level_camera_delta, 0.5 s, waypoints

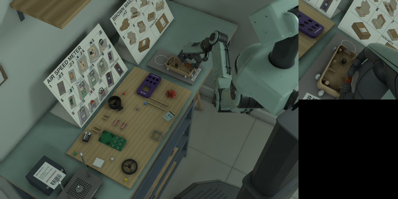R 189 1472 1292, -3 100 -3, -83 -1 56, 10, tips 23 35 129, 24 74 131, 8 54 76, -14 52 67. Base. Camera 2288, -1 81 59, 100 1 0

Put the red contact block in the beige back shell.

R500502499500500500490t500505498i501494498m500499501r500499501 B500500500
